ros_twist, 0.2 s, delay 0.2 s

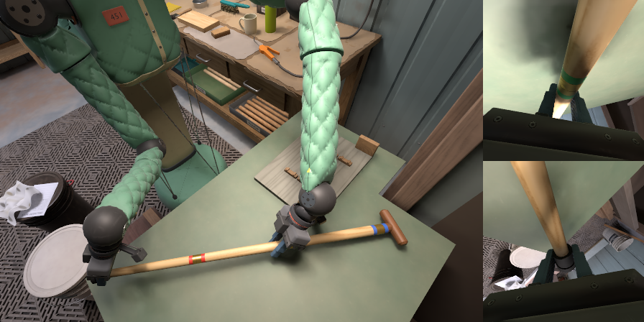R 638 -498 86, -5 -51 -86, 82 -52 26, 31. L 897 -107 48, -10 -60 -79, 81 -52 29, 25. Camera 1034 -270 752, -50 35 -80, 67 74 -9

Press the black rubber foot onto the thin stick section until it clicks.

right_twist: {linear: {x: -0.002, y: -0.004, z: -0.020}, angular: {x: 0.00, y: 0.00, z: 0.00}}
right_gripper: {position: 0.000}
left_twist: {linear: {x: 0.003, y: -0.003, z: -0.020}, angular: {x: 0.00, y: 0.00, z: 0.00}}
left_gripper: {position: 0.000}
